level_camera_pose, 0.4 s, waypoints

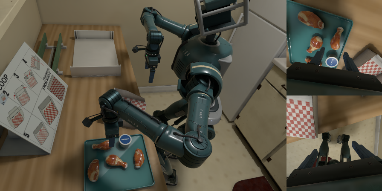R 101 606 822, 1 100 1, -15 -1 99, 110. L -56 661 442, 0 100 -1, -25 1 97, 60. Base. Camera 737, 8 68 73, 99 -12 0
R525651456501600501485499599110 L486665361500600499475501597060 B500500500

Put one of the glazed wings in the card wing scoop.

R525652456 L482677360500600499475501597060
